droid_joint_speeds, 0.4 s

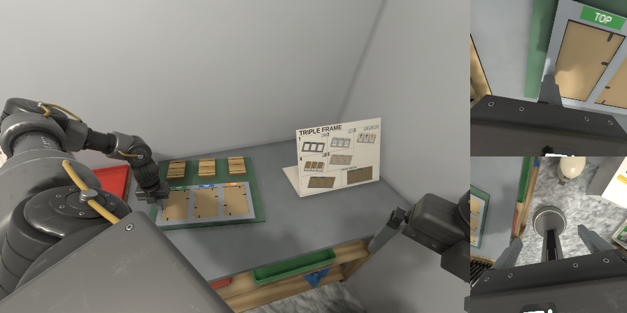R joints 148 5 -126 125 -34 33 -152, 379 -72 409, 0 0 -100, 0 -100 0, 110. L joints 52 89 -94 103 -48 -9 -33, 264 602 47, 0 0 -100, 73 -68 0, 0. Torso joints 879. Head 42 41. Camera 112 57 733, 56 50 -66, 67 -74 0

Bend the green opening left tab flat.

[0.00, -0.01, 0.00, -0.02, 0.00, 0.01, 0.00, 0.00, -0.01, -0.12, 0.01, -0.06, -0.01, -0.03, 0.06, 1.00, 0.000, 0.00, 0.00]
